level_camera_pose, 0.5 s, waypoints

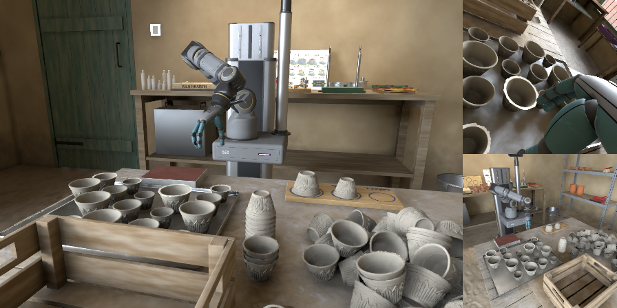R -61 205 917, 7 99 -13, -82 -2 -58, 67, tips 12 -1 104, 18 79 105, 4 79 106. Base. Camera 379, 0 25 97, 100 0 0
R485551479507599487418498442067t500500500i500500500m500500500 B500500500

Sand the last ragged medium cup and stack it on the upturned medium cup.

R449560489498586449400498502067m499500500
